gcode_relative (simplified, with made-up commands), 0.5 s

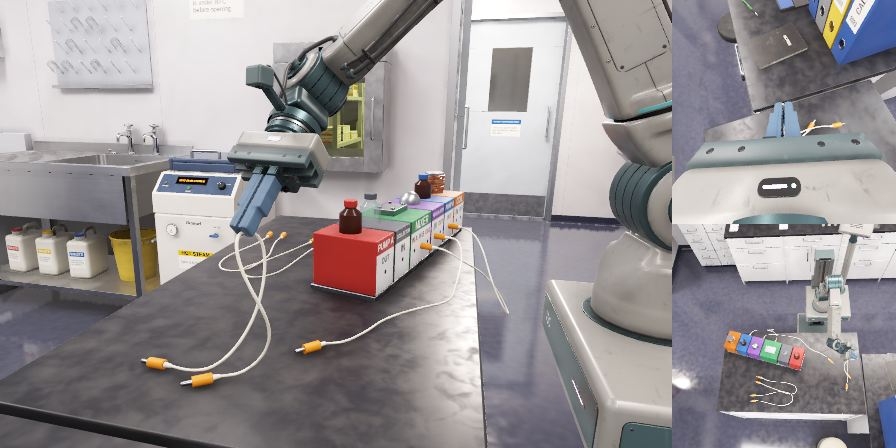R 549 183 1074, 17 70 -69, 97 -23 0, 2. Base. Camera 319 667 1203, 24 -94 -24, -97 -25 1

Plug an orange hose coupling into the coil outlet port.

G91 G1 X-59.0 Y9.2 Z-66.1 A-2.0 B0.4 C2.8 S0.0
